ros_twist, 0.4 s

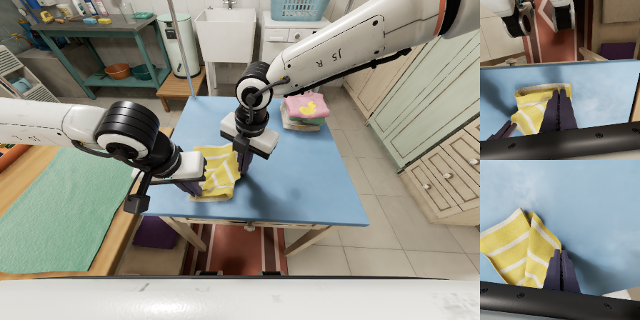R 422 -10 832, 4 7 -100, -52 -85 -8, 2. L 348 121 826, 15 -11 -98, -2 99 -11, 3. Base. Head 0 52. Camera 145 0 1228, 61 0 -79, 0 -100 0

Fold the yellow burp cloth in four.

right_twist: {linear: {x: 0.028, y: 0.043, z: 0.070}, angular: {x: 0.03, y: -0.02, z: 0.04}}
right_gripper: {position: 0.000}
left_twist: {linear: {x: 0.000, y: 0.000, z: 0.000}, angular: {x: 0.00, y: 0.00, z: 0.00}}
left_gripper: {position: 0.000}
cmd_vel: {linear: {x: 0.000, y: 0.000}, angular: {z: 0.000}}
head: {pan: 0.00, tilt: 0.00}
